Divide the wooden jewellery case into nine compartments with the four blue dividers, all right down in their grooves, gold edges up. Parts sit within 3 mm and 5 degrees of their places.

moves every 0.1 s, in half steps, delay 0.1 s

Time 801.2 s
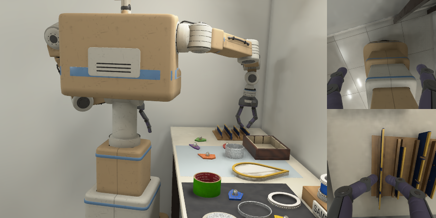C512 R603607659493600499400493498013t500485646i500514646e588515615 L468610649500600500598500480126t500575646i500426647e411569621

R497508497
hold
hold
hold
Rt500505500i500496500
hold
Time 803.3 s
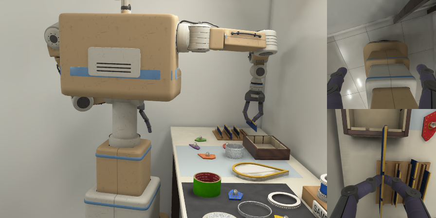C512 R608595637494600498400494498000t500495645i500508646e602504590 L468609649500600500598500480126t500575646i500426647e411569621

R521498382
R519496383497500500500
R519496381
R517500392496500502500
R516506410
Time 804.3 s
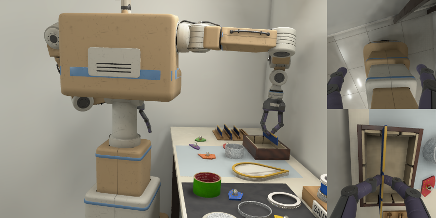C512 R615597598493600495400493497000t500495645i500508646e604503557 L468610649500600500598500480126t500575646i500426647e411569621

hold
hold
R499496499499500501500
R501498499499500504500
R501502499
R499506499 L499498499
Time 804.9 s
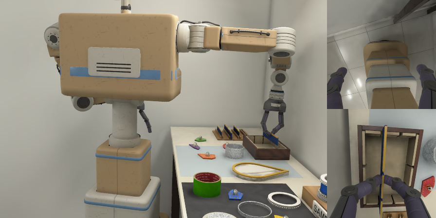C512 R616598598491599494400491497000t500495645i500508646e604503558 L468610649500600500598500480126t500575646i500426647e411569621

R497508500
R499506504
R499506504
R497506503
R497508500501500501500
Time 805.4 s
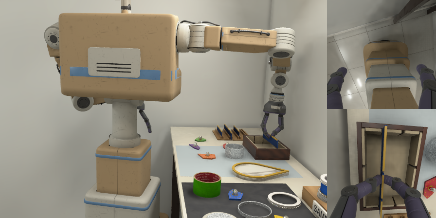C512 R616601599491599494400491497000t500495645i500508646e605504560 L468610649500600500598500480126t500575646i500426647e411569621

R497508497504500501500
R498508493506500500500
R498508493507500498500
R497508494506500500500
R498508496
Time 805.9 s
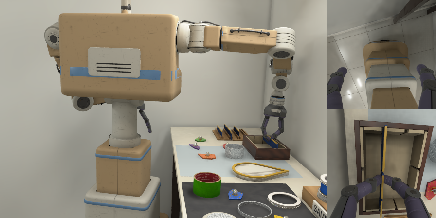C512 R616604598491600498400491496000t500495645i500508646e604504558 L468610649500600500598500480126t500575646i500426647e411569621

R498508496
R497508497
R497508497501500499500
R497508497
R497508497
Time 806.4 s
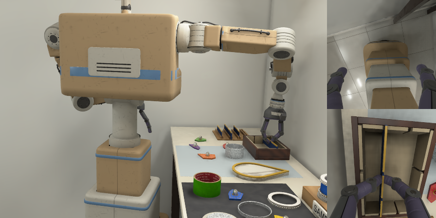C512 R616607598491600499401491496000t500495645i500508646e604504559 L468610649500600500598500480126t500575646i500426647e411569621

R497508497
R499508499
hold
R497498497t500525484i500460469
hold
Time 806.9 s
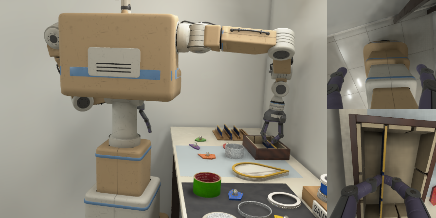C512 R616609598491600499400491496000t500495645i500508646e605505560 L468610649500600500598500480126t500575646i500426647e411569621

hold
Rt500516491i500473484
R497496497t500503499i500495498
Rt500498500i500501500
R497494497t500497500i500503500
R497484497t500494500i500505500
R499472499t500492500i500506500
R497454500i500504500
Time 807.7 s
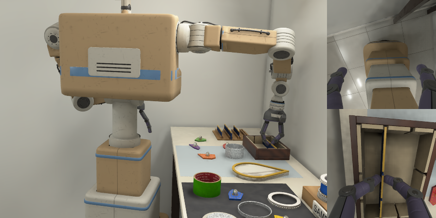C512 R616608598491600499400491496004t500490645i500511646e604504559 L468610649500600500598500480126t500575646i500426647e411569621

R494446503500498500500
R492460512500484500500t500500501
R485480524500466500500t500500501
R476492540499440501500
R466496553499420501500
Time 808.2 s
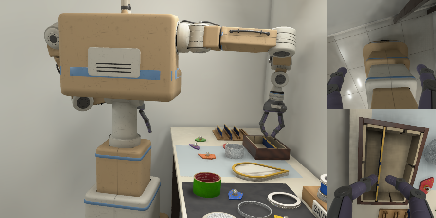C512 R614598601491600498403491479014t500484646i500515646e605503560 L468610649500600500598500480126t500575646i500426647e411569621

R462498561500410500500
R461498562501408499500
R462496561500406500500e498502572
R464496562500406500500e494496574
R464496562500408500500
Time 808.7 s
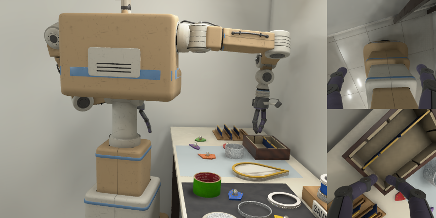C512 R606599616495600492441491419014t500484646i500515646e605505574 L468610649500600500598500480126t500575646i500426647e411569621

R461498562500406500500
R461496562500406500500
R462496561503408500500
R462496561503406500500
R462496558501408501500
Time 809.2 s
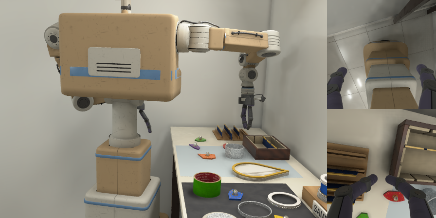C512 R596599634503600491530491405014t500484646i500515646e601505595 L468610649500600500598500480126t500575646i500426647e411569621

R462496561500406500500e472492564
R461498562500404500500e469488562
R464496559501408501500
R465498558501410501500
R468502555501416501500
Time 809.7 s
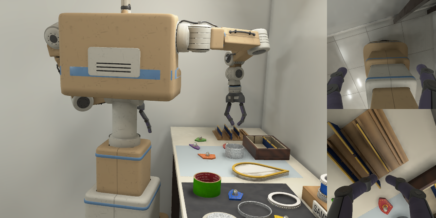C512 R587599650508600496591491459014t500484646i500515646e593503610 L468610649500600500598500480126t500575646i500426647e411569621

R471508542500432500500
R481512526500454500500
R490510510501478499500
R496506502
hold
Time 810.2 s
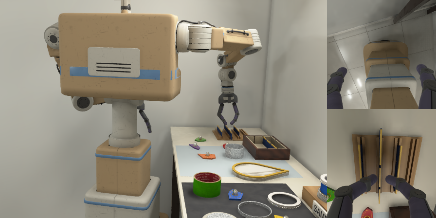C512 R582602659509600500600491502014t500484646i500515646e589504615 L468610649500600500598500480126t500575646i500426647e411569621

hold
hold
R497502497
R497510497501500501500
R499522499
R500530497
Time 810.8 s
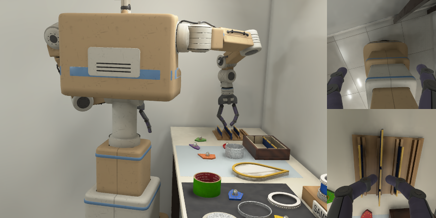C512 R582604659508600500600492502014t500484646i500515646e589505615 L468610649500600500598500480126t500575646i500426647e411569621

R497524497
R497516497
hold
R499500499
hold
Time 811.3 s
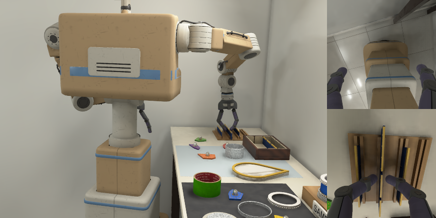C512 R582609659508600500600492502014t500484646i500515646e588508616 L468610649500600500598500480126t500575646i500426647e411569621

hold
R497496497
hold
Rt500505500i500496501
hold
Rt500506500i500495500
Rt500506500i500494500
Rt500505500i500494500
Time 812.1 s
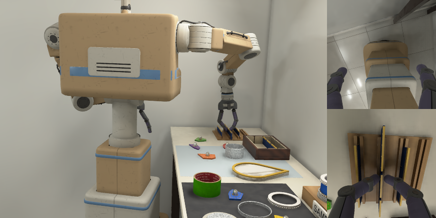C512 R582609659508600500600492502004t500490646i500511647e589508616 L468610649500600500598500480126t500575646i500426647e411569621

Rt500502500i500494500
R499492499t500511494i500484491
R499482499t500522487i500469480
R497460497t500529480i500460469
R497436497i500461470
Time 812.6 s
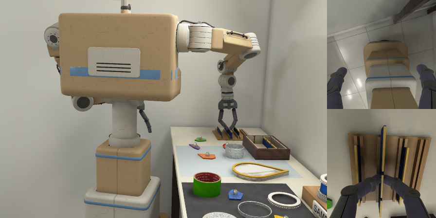C512 R582607659508600500600492502000t500494646i500507646e589506615 L468610649500600500598500480126t500575646i500426647e411569621

R500432492500508500500t500528482i500460470
R504450484500522500500
R509470470500544500500
R516486454500568500500
R520494441500584500500
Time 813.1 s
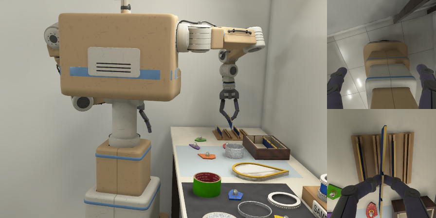C512 R584595654508600499598492480000t500495645i500507646e594501609 L468610649500600500598500480126t500575646i500426647e411569621

R521498434500592500500e526504461
R521498434501594499500e524492460
R521496434500596497500e521494457
R522496436499598499500e520502453
R524496434500598500500e522508444
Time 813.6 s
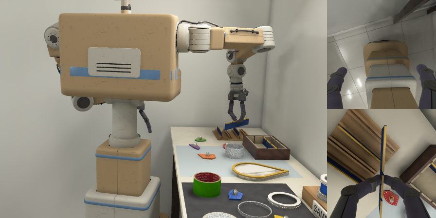C512 R589595640506600495558492419000t500495645i500507646e599501599 L468610649500600500598500480126t500575646i500426647e411569621

R525496433501596499500e522506441
R523498431500598497500
R522496436499596499500
R521496434499596499500
R522496433499594499500
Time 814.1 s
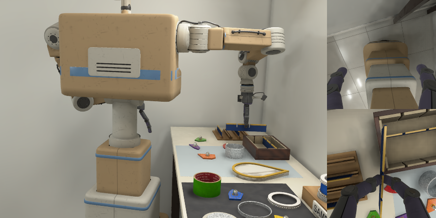C512 R597595621500600491466492406000t500495645i500507646e605502578 L468610649500600500598500480126t500575646i500426647e411569621

R524496434499596499500
R524498434497596500500
R521498434497596500500
R519500439499588499500
R517506447499574499500
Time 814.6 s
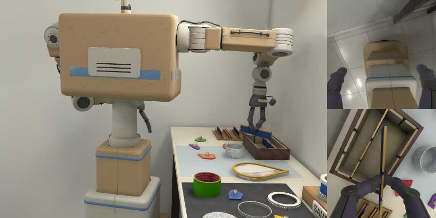C512 R603595604493600493407491465000t500495645i500507646e605503560 L468610649500600500598500480126t500575646i500426647e411569621

R512508461499554499500
R505506480499528499500
R501502493499510499500
R499500499500502500500
hold
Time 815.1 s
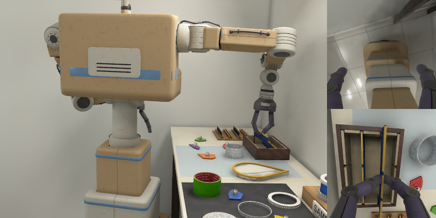C512 R605597598492600494400492497000t500495645i500507646e604503555 L468610649500600500598500480126t500575646i500426647e411569621

hold
hold
R499496499501500501500
R501498501500500506500t500527483i500460469
R503502500
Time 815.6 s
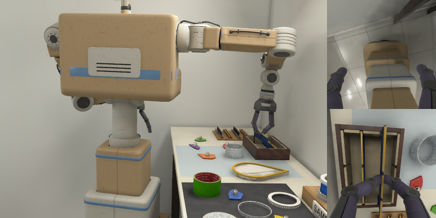C512 R605598598490599495401490497000t500495645i500507646e604503555 L468610649500600500598500480126t500575646i500426647e411569621

R500506500500500503500
R497506500
R496506502
R497506503
R499508501
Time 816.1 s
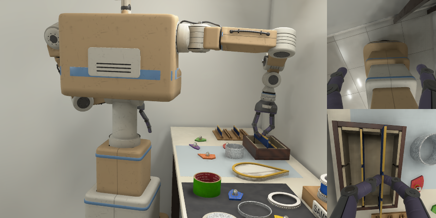C512 R606600598489599494401488497000t500495645i500507646e604503557 L468610649500600500598500480126t500575646i500426647e411569621

R499508499
R497508497503500500500
R497508497506500500500
R497508494508500500500
R497508494
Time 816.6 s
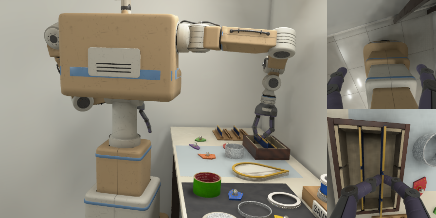C512 R606603598489599497401488497000t500495645i500507646e604504557 L468610649500600500598500480126t500575646i500426647e411569621

R498508496503500500500
R499508499
R497508497
R497508497
R497508497
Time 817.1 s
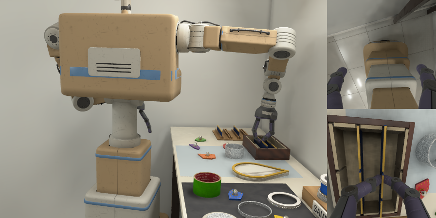C512 R606606598488599499401488496000t500495645i500507646e604504556 L468610649500600500598500480126t500575646i500426647e411569621

R497508497
R499508499
R499506499
R499502499
hold
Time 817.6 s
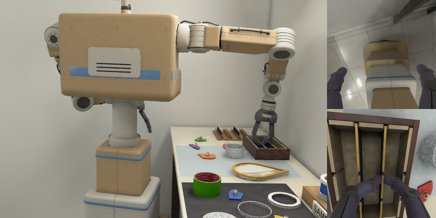C512 R606608598488599499401488496000t500495645i500507646e604504557 L468610649500600500598500480126t500575646i500426647e411569621

R497498497
hold
Rt500516492i500475485
Rt500501499i500497499
R499496499t500498500i500502500
Rt500496500i500503500
R497490500t500493500i500506500
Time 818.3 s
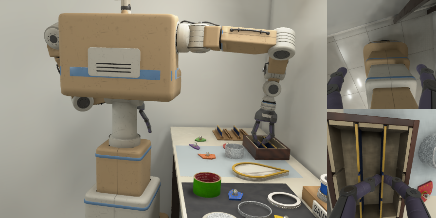C512 R606608598488599499401488496002t500491645i500510647e604504557 L468610649500600500598500480126t500575646i500426647e411569621

R496480499t500493500i500506500
R497464497
R497448500i500502500
R492448509
R481468526
